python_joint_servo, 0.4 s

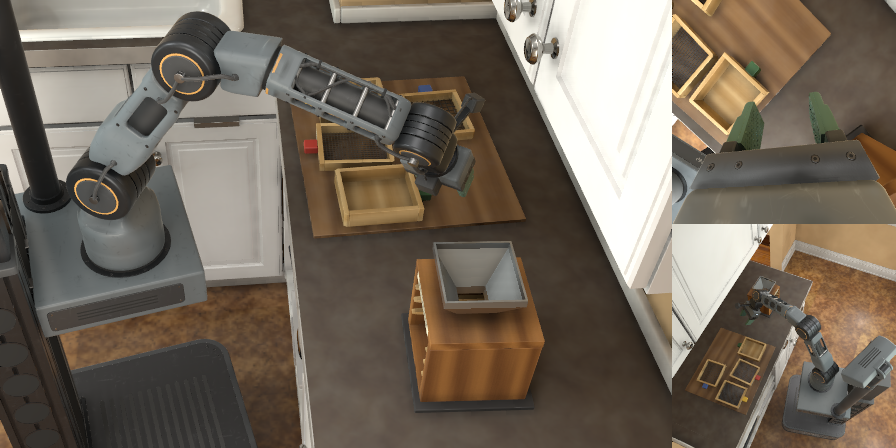R joints 34 26 80 36 67 -89, 560 -215 159, 44 36 -82, 66 -75 3, 58. Torso joints 458. Base. Camera 42 -1103 1043, 25 67 -70, 95 -32 3
arm.servo_j([0.594, 0.455, 1.398, 0.631, 1.171, -1.546])
arm.gripper.move(0.058)
torso.move(0.458)
base.move(0.000, 0.000, 0.000)

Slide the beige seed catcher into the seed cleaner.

arm.servo_j([0.493, 0.526, 1.395, 0.631, 1.245, -1.749])
